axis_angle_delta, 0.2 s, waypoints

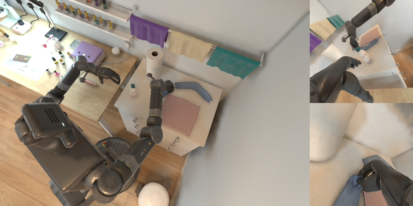R 657 1 347, 0 -1 -100, 99 -13 0, 0, tips 16 46 121, 23 59 125, 4 57 125, -12 53 122, -27 55 109. L 392 280 430, 11 -14 -98, -63 75 -18, 96, tips 15 12 123, 21 -106 124, 4 -106 125, -13 -107 122, -28 -104 102. Base. Camera 148 -302 1397, 33 25 -91, 69 -73 5

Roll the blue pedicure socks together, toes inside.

right position: 0.2 0.1 -0.1; rotation: 0.21 -0.98 0.04 0.2; thumb: 0.3 2.0 -1.0; index: -0.2 -1.7 -0.7; middle: 0.1 -0.6 -0.3; ring: 0.0 0.0 0.0; little: 0.0 0.0 0.0
left position: 0.0 0.0 0.0
base: 0.0 0.0 0.0
